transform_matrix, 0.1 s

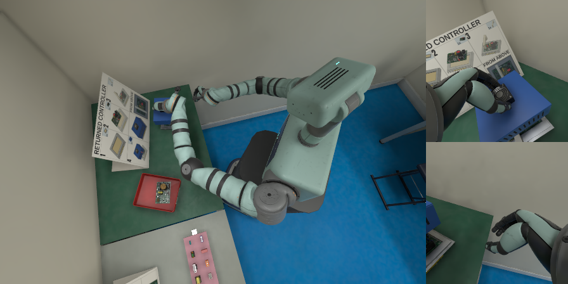R 557 -184 90, 42 20 -89, 46 -89 1, 24, tips 13 21 105, 17 58 106, 3 58 105. L 656 -23 146, 16 -37 -92, -89 -46 3, 36, tips 14 -15 105, 17 -63 106, 4 -64 105. Base. Camera 230 348 1005, 12 -34 -93, -90 -43 3
right matrix: 0.784 0.460 0.417 0.557 0.412 -0.888 0.204 -0.184 0.465 0.012 -0.885 0.090; gripper: 0.024; thumb: 0.013 0.021 0.105; index: 0.017 0.058 0.106; middle: 0.003 0.058 0.105
left matrix: 0.434 -0.886 0.165 0.656 -0.806 -0.463 -0.368 -0.023 0.402 0.027 -0.915 0.146; gripper: 0.036; thumb: 0.014 -0.015 0.105; index: 0.017 -0.063 0.106; middle: 0.004 -0.064 0.105
base: 0.000 0.000 0.000

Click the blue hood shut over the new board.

right matrix: 0.787 0.462 0.409 0.547 0.414 -0.887 0.204 -0.201 0.457 0.009 -0.889 0.091; thumb: 0.012 0.021 0.105
left matrix: 0.432 -0.885 0.170 0.649 -0.805 -0.464 -0.369 -0.040 0.406 0.023 -0.914 0.140; gripper: 0.021; thumb: 0.015 -0.025 0.105; index: 0.017 -0.057 0.105; middle: 0.004 -0.063 0.105
